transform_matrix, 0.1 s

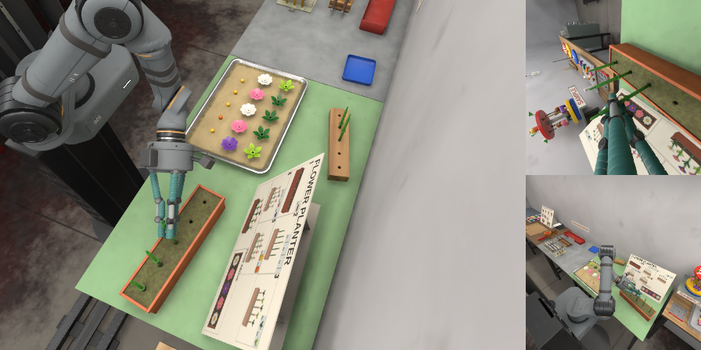R 450 -205 167, 30 -82 -49, -61 23 -76, 13. Base. Camera 715 -353 871, -15 45 -88, 93 37 3
matrix: -0.735 -0.607 0.303 0.450 -0.527 0.230 -0.818 -0.205 0.427 -0.761 -0.489 0.167; gripper: 0.013
base: 0.000 0.000 0.000

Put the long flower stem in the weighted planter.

matrix: -0.732 -0.611 0.299 0.450 -0.529 0.235 -0.815 -0.205 0.428 -0.756 -0.496 0.165; gripper: 0.036
